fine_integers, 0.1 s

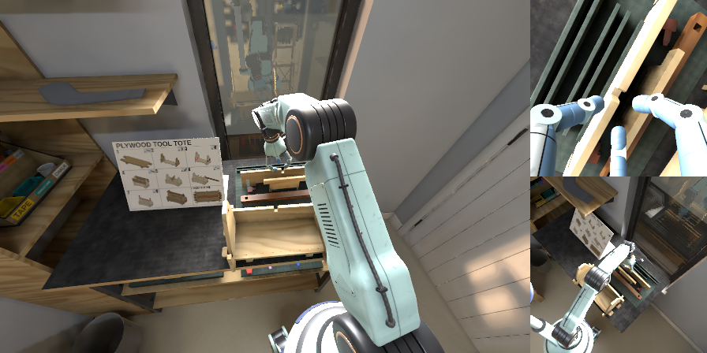R 594 -106 136, -6 -25 -97, -97 25 0, 36, tips 0 -26 146, 23 13 146, -23 13 147. Base. Camera 45 180 696, 65 -25 -72, -37 -93 0
59418,-10627,13622,17918,-23124,2401,3616,0,-2606,14605,2253,1269,14619,-2271,1331,14650,0,0,0

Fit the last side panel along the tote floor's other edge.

59352,-10804,12519,18070,-23115,2355,3604,0,-2671,14610,2190,1268,14624,-2261,1316,14642,-3,-5,-2
